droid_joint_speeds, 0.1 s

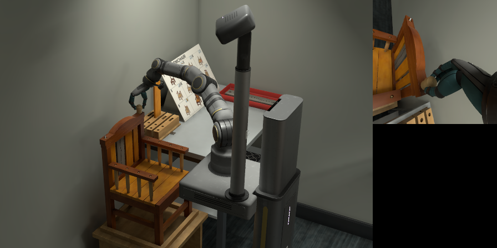R joints 45 65 41 42 -2 66 -70, 612 -199 527, 0 -1 -100, 76 65 0, 23, tips 13 20 105, 18 57 106, 3 54 105. Torso joints 569. Base. Camera -818 1865 1782, 44 -76 -47, -87 -50 0

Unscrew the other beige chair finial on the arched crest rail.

[0.12, -0.22, -0.04, 0.45, 0.03, -0.38, 0.25, 0.90, -0.005, -0.055, 0.015, 0.005, 0.030, 0.007, -0.001, 0.011, 0.000, 0.000, 0.000, 0.000, 0.00]
